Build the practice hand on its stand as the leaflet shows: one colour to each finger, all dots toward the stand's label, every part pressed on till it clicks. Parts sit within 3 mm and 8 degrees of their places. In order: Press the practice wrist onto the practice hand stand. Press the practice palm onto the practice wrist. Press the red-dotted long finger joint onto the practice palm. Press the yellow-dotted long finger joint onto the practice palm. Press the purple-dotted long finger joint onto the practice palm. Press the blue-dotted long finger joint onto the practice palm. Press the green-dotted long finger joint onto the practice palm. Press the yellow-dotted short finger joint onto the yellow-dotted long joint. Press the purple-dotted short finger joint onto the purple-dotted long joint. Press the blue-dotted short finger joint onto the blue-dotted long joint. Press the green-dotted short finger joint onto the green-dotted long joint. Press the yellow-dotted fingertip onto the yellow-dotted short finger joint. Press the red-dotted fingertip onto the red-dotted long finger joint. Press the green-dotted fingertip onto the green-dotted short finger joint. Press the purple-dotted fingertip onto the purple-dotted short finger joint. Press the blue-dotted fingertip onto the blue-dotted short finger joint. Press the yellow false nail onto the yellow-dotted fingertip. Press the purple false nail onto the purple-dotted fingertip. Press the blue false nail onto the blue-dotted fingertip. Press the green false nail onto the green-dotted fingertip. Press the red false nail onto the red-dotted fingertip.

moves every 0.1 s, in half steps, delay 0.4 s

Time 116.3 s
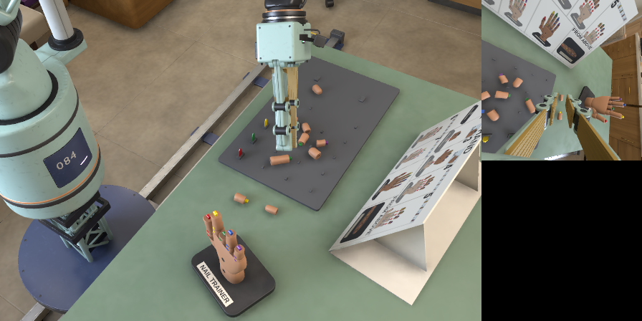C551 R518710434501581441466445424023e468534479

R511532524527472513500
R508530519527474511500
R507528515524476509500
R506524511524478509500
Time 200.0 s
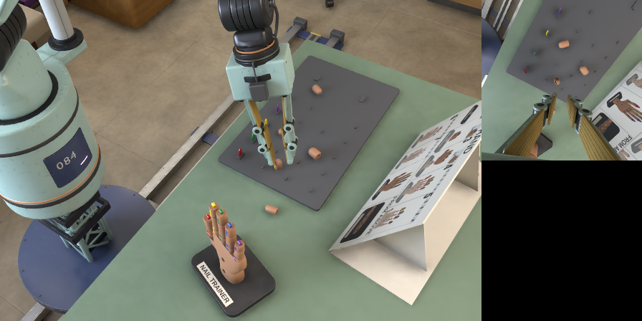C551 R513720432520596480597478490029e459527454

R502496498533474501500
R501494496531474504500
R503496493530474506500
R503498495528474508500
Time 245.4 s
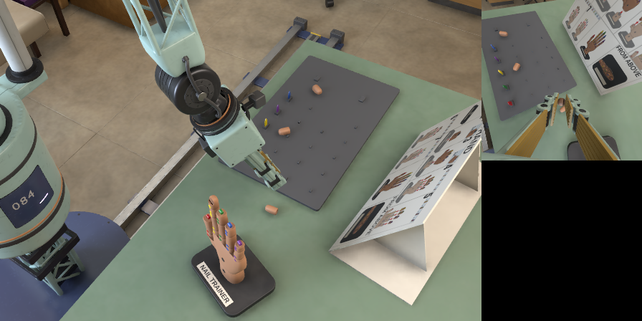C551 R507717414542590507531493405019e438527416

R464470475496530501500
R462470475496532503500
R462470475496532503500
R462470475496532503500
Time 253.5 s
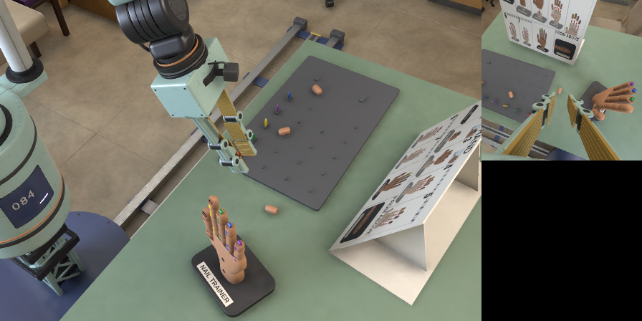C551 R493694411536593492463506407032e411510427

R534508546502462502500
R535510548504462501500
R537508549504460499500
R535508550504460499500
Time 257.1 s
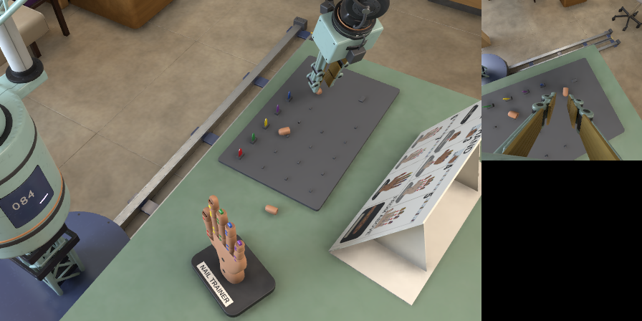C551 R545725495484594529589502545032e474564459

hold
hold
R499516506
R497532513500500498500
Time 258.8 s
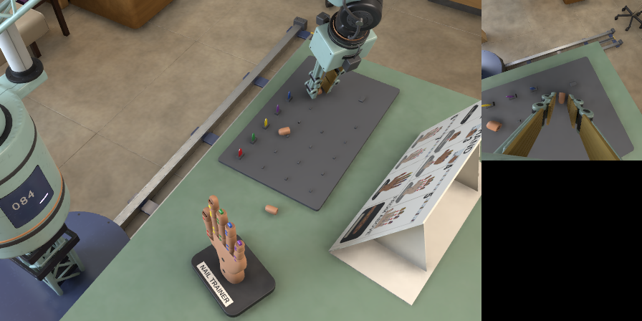C551 R544735500486595529590500544032e477568462

hold
hold
hold
hold
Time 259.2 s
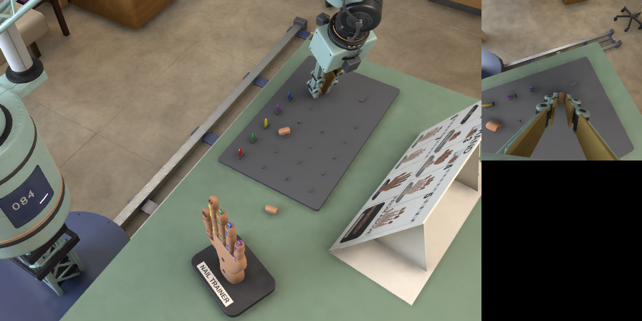C551 R544735500486594530590499544017e477568461

R500494500
R500486500498500500500
R498478498490504500500
R497476496481506498500
R497480496471508498500
R497488495465510497500
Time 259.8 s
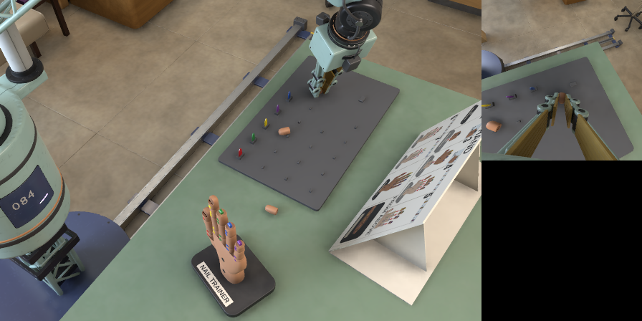C551 R544734500486594530590499544016e477567461

R497494495460512496500
R496492493458512495500
R496492491456512495500
R496494491456512495500
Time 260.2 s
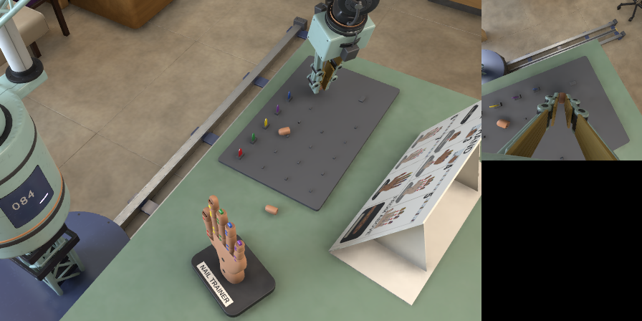C551 R544730499488598518592504540016e472563468

R498496490458512495500
R498498488458510495500
R496500489458510495500
R496500489456512495500
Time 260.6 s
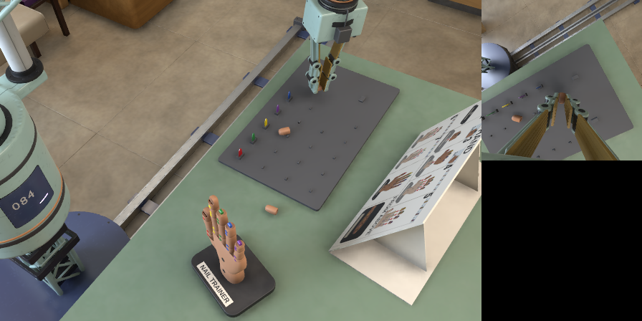C551 R543728497491599492595510529016e469563480

R496500489456512495500
R497502486458512495500
R495504487458512495500
R495504487458512495500
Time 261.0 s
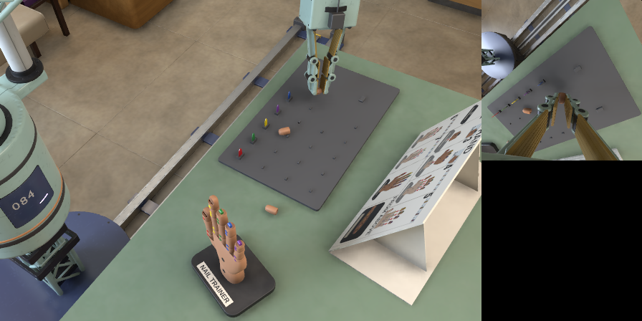C551 R542728495493594467598513518016e469568492

R496506489456510495500
R496506489456510495500
R496508491456512495500
R496508491458512495500
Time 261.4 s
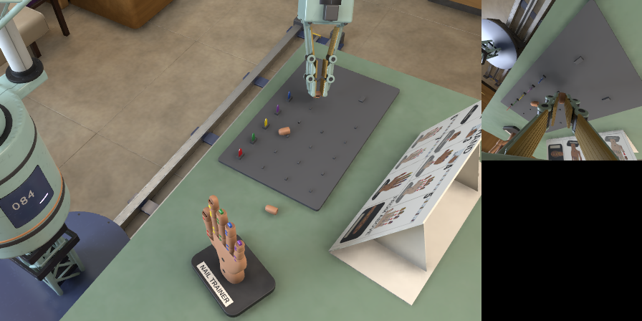C551 R541728492492582444599513505016e471580503

R496510491458512496500
R494510491458512496500
R494512493458512496500
R496512493460510496500
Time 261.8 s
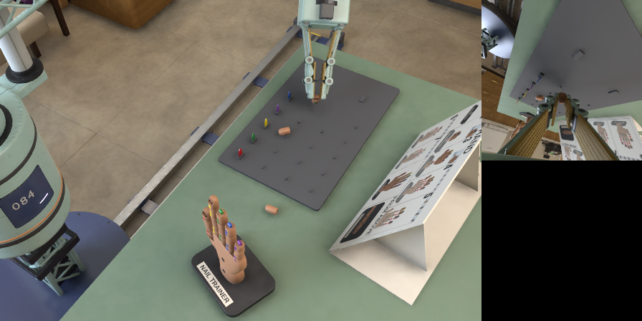C551 R541729490488565425599509493016e475597513

R497510496467506499500
R498510498477504499500
R498512498487502499500
R498518498
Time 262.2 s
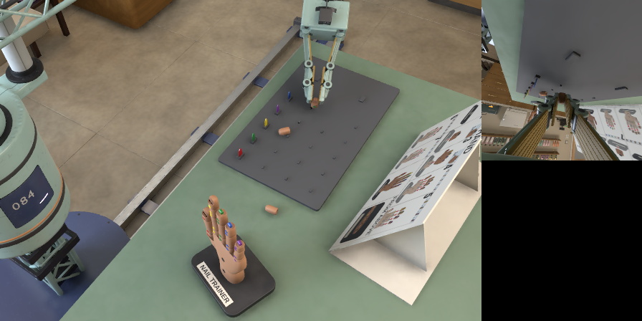C551 R540731488482544412598503482016e479618519

R498518500
R500514500
R500508500
R500506500
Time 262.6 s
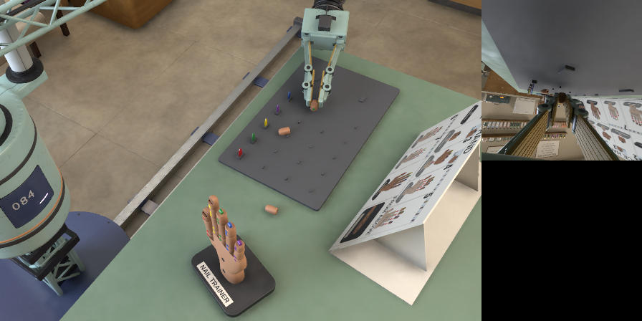C551 R540733488480532408598499479016e480628521

hold
R500502500
hold
hold
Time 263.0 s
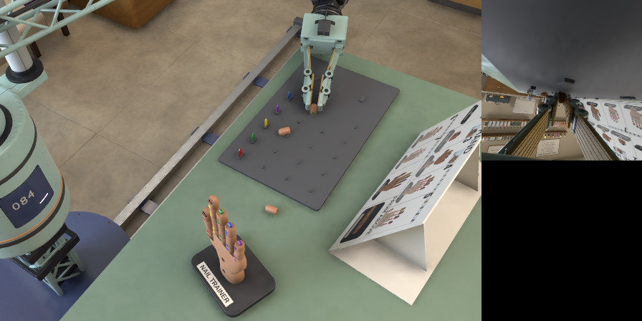C551 R540736488480532407598499479016e481630521

R500502500500500500513
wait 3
R500502500
hold
hold
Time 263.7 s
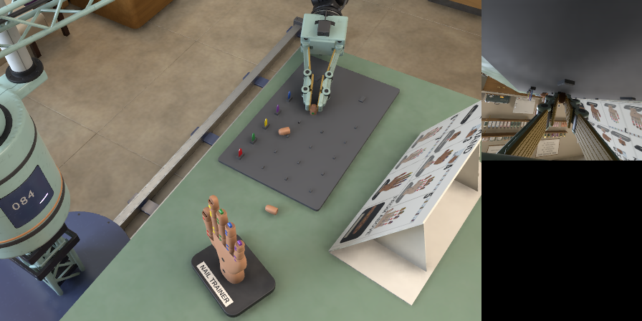C551 R540736488480532407598499479029e481630521

hold
R501492506
R502484512
R504472520
R505466522502498502500
R504464520507494505500
R505470513514488507500
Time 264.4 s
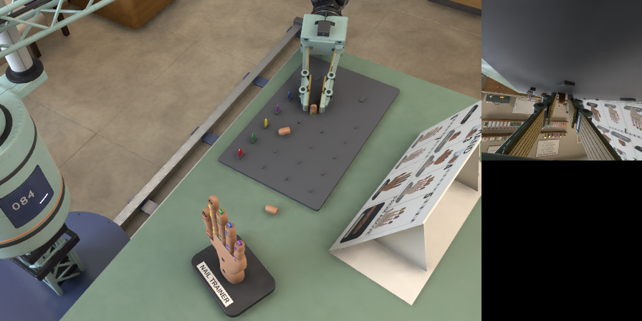C551 R540735489480532407598499479030e480630522

R505478505522484510500
R502482500529480510500
R501484496531478512500
R501486496533478513500
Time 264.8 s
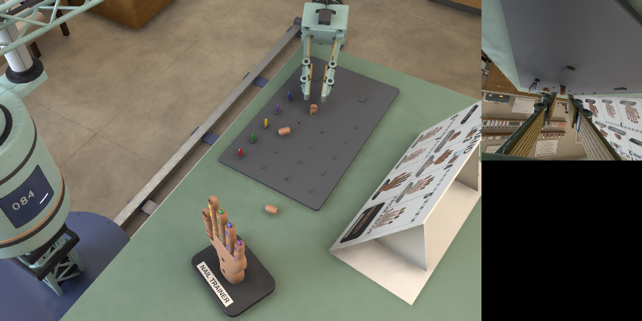C551 R541729493482535408598502482030e478622523

R503490495533478513500
R504488491533478513500
R502488491535478513500
R502490489535480513500
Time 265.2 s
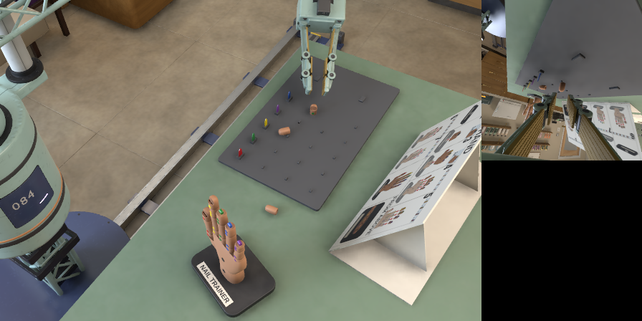C551 R541725492493550414599512498030e473601519

R502490489535480513500
R504492489533478513500
R501490487533478513500
R501492487533478513500
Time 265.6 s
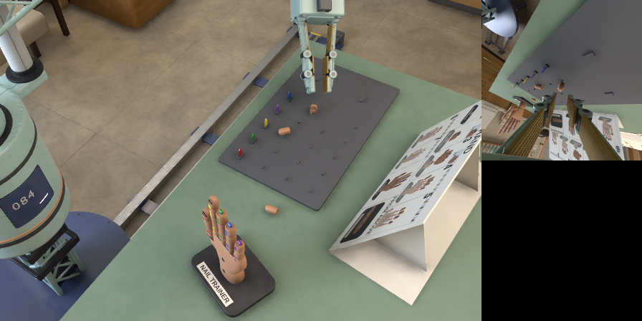C551 R542723491500567426596520518030e468582510

R501496485534478515500
R501496485534480515500
R501496485533480513500
R501496484533478513500
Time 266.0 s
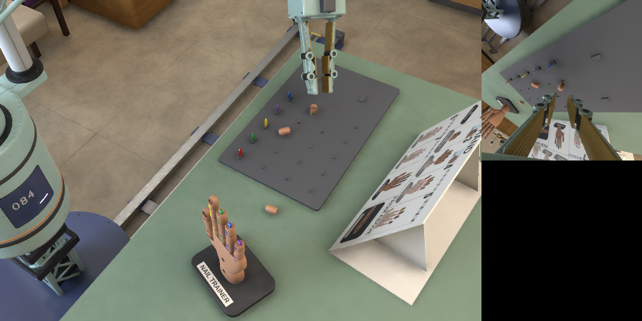C551 R542722488504581442589523538030e465567499

R501498485533478513500
R501500485534478515500
R501500485534478515500
R501500485532478514500
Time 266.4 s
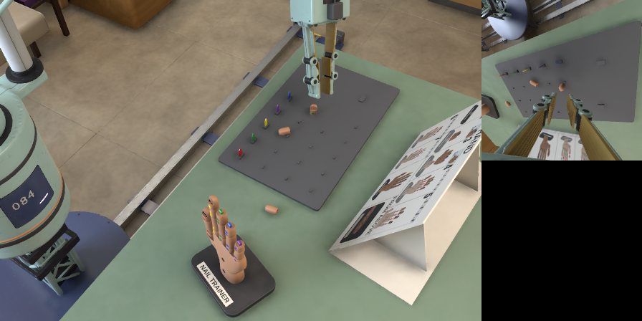C551 R542721485503592462580521557030e463558486

R499502486532480514500
R500504490533480513500
R499504488534478515500
R500504490534478515500
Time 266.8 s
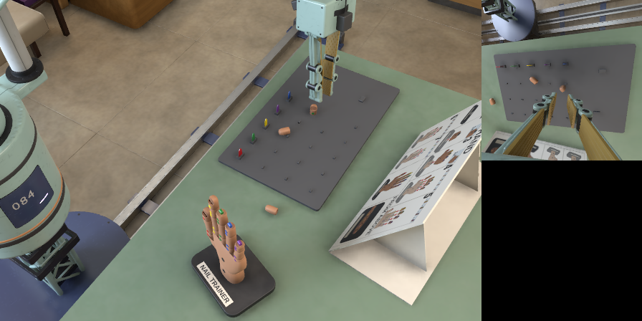C551 R542721482498598482567514573030e464554473

R498506492534478515500
R496508493532478516500
R497508495532478514500
R497508496530480514500
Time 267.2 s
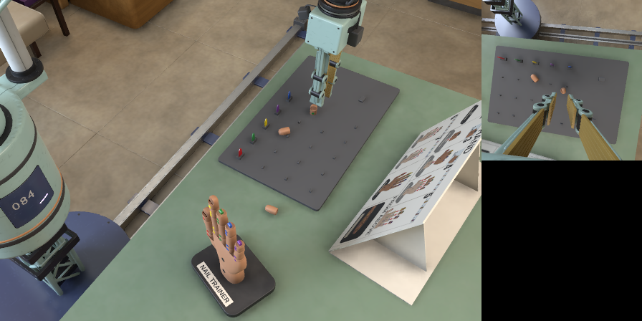C551 R542721480490599502553503585030e468556461

R500506498522488510500
R500506500513494505500
R496502501509496504500
hold
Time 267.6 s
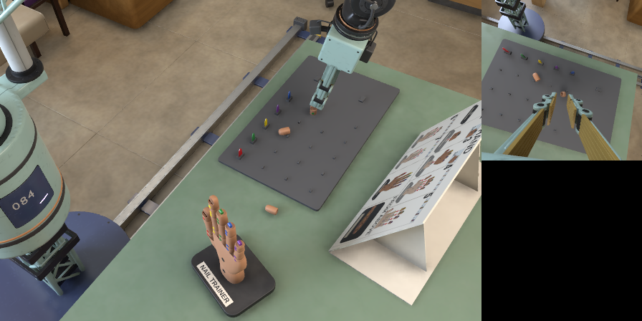C551 R542722479479596520539489592030e474562452

R500502500504498501500
hold
hold
hold
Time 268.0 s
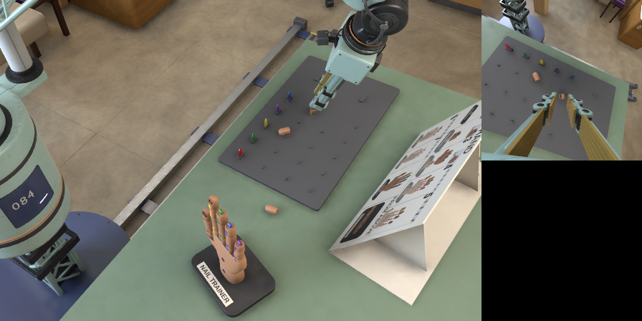C551 R542723478474593527534483592030e477566449

hold
hold
R500506508491494504500
R499512515479488508500
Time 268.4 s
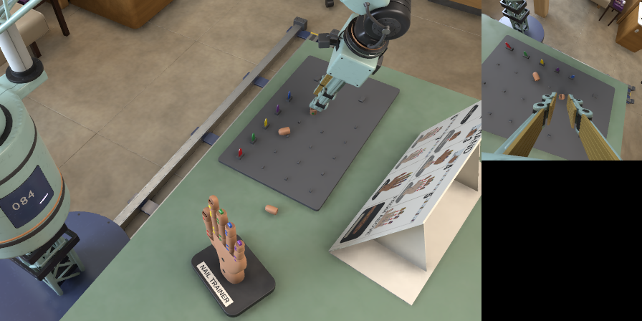C551 R542723479474592528534481592030e477566449

R498518521473484510500
R495520517475484507500
R493528514482488504500
R488536509
R488532502
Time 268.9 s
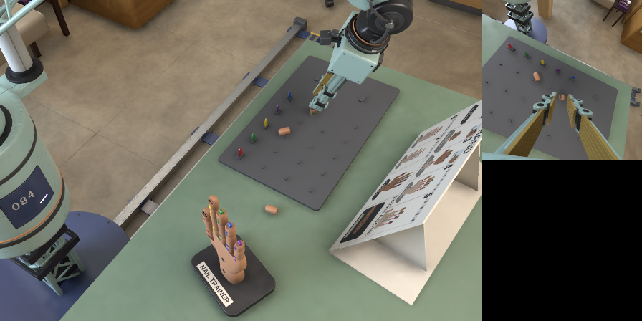C551 R542725480469593519530490595030e479570456

R494520501
R496506501
R498504500
R498502500
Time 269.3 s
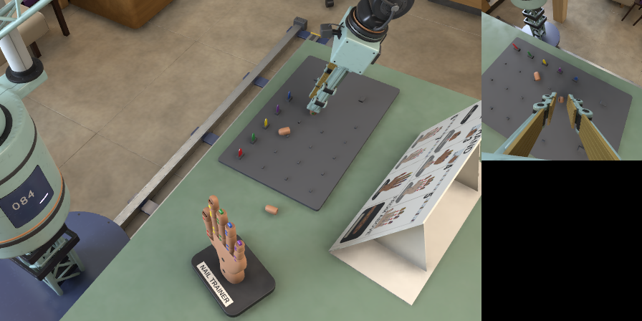C551 R540731483465594508523501597030e481574462

R500502500
hold
R500500500500500500478
hold
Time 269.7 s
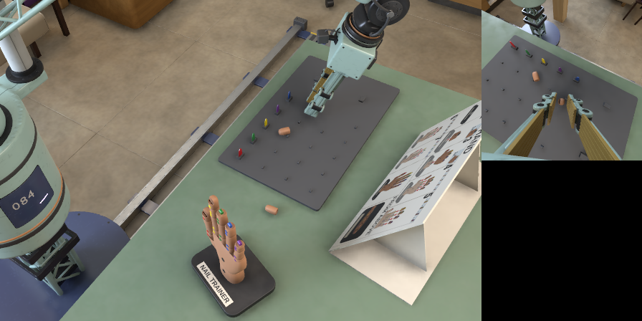C551 R539732483466594508523500597030e481575462

hold
hold
hold
hold
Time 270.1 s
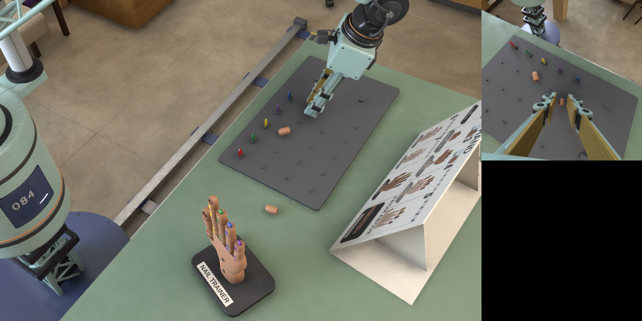C551 R539733483466594508523500597023e481575462

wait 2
R500492500
R499478496
R493454487
R487436476
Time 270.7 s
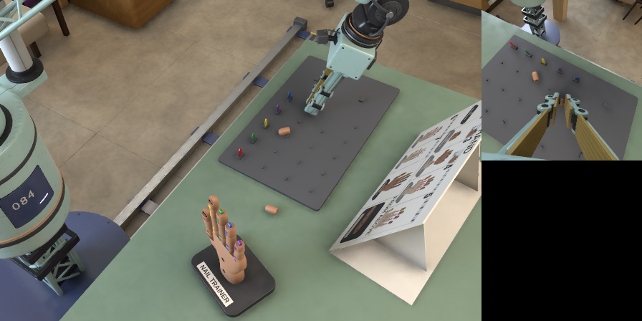C551 R539733483466594508523500597016e481575462

R479420459500502500500
R472416443500504502500
R467418429501510504500
R464426424501514504500
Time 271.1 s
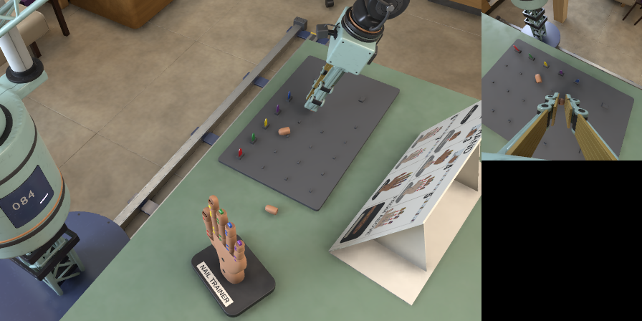C551 R538724480467594508523500597016e477568460

R458432419499516504500
R456438415499518504500
R457444411499518504500
R456448409499518504500
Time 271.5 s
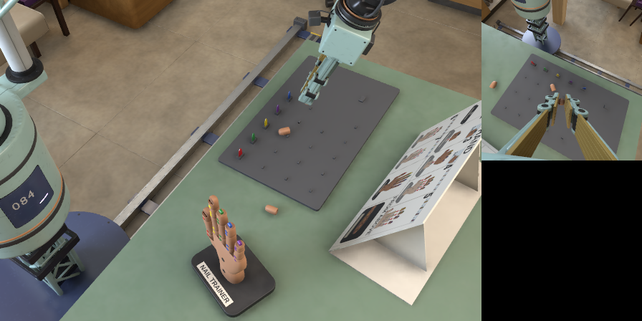C551 R531708467468594511530499595016e467553450

R454452407499518504500
R454454406499518504500
R454458406498518502500
R454462406496516503500
